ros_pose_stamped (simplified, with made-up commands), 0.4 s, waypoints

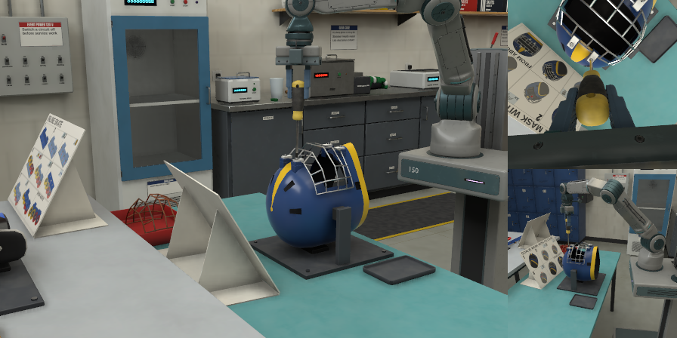R 597 -133 1196, 1 0 -100, -57 82 0, 31. Base. Camera 1641 934 1331, -63 -75 -22, -77 64 -1
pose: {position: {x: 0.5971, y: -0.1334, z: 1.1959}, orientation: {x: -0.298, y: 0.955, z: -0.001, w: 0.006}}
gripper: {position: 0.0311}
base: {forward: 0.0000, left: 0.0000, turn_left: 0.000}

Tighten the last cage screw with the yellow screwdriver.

pose: {position: {x: 0.6002, y: -0.1315, z: 1.1937}, orientation: {x: 0.065, y: 0.998, z: 0.003, w: -0.002}}
gripper: {position: 0.0216}
